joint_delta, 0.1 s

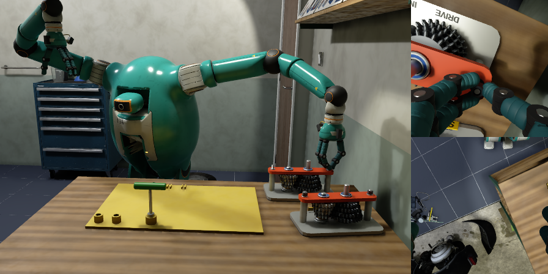R joints 107 72 -46 115 126 -115 -11, 314 -198 402, 0 0 -100, 0 100 0, 126, tips 0 -75 146, 12 74 147, -12 74 147. L joints 100 129 -132 65 -59 67 74, 80 790 111, 0 0 -100, -65 76 0, 1, tips 0 11 146, 12 -8 146, -12 -7 147. Torso joints 480. Base. Camera 1348 933 507, -87 -42 -24, -44 90 1

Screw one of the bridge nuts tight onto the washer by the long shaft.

R502501501500501499501500 L538512497497469519216499t500492496i500504498m500506497 B500500500
